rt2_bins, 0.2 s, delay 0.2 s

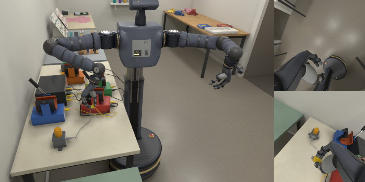R 369 -335 1002, 17 26 -95, 1 -97 -26, 12, tips 15 34 124, 23 60 125, 6 61 124, -10 43 56, -22 42 51. L 441 372 1132, -24 -63 -74, 14 -78 61, 29, tips 15 -25 124, 23 -68 126, 6 -69 125, -10 -40 66, -22 -39 59. Base. Camera 1382 -284 1711, -84 18 -52, 18 98 4

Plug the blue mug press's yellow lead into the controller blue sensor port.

0 128 128 128 128 128 128 255 128 128 128 128 128 128 128 128 128 128 128 128 128 128 128 128 128 128 128 128 128 178 128 128 128 128 128 128 128 128 128 128 128 128 128 128 128 128 128 122
